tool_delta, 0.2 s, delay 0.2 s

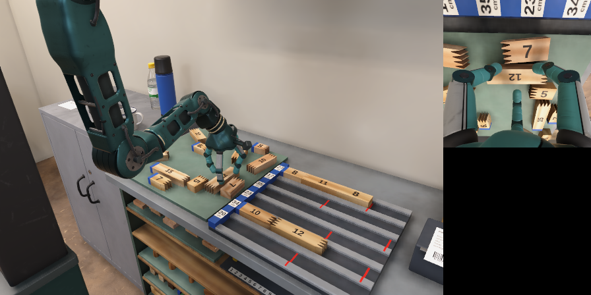R -20 526 841, 0 100 0, -94 0 -34, 62, tips 0 -39 153, 34 20 152, -34 19 152. Base. Camera 579, -2 46 89, 100 5 0

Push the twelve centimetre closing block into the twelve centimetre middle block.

R495503507500500500501t500500500i500500500m500501500 B500500500
